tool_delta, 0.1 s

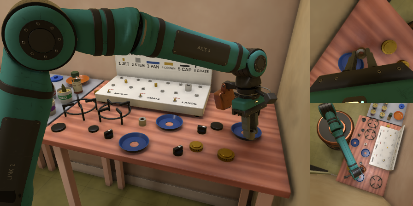R 295 462 639, 13 97 -19, -82 0 -58, 27. Camera 522, -1 48 88, 100 2 0

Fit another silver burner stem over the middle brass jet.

R433504473503499489474
